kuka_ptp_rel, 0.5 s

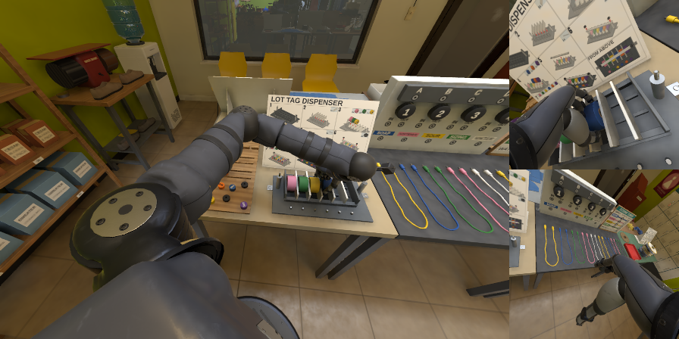R joints 110 55 -72 103 -99 96 -133, 532 -256 365, 0 0 -100, 100 0 0, 96, tips 15 -12 123, 21 106 124, 4 106 125, -13 107 122, -28 104 102. L joints 85 29 -98 97 52 -97 116, 578 162 51, -1 1 -100, -68 -74 0, 32, tips 4 -17 123, 18 -83 126, 6 -45 63, -10 -43 56, -22 -42 51. Torso joints 627. Base. Head 46 45. Camera 107 58 540, 49 50 -71, 72 -70 0

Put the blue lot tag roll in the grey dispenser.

L: PTP_REL {A1 -0.56, A2 -0.19, A3 -0.21, A4 -0.35, A5 -0.49, A6 0.39, A7 0.19}
L: GRIP(17.0)
L: SET_thumb({thumb_x -2.8, thumb_y 16.2, thumb_z 1.0})
L: SET_index({index_x 0.4, index_y -13.7, index_z 1.3})
L: SET_middle({middle_x -0.5, middle_y 1.2, middle_z -0.4})
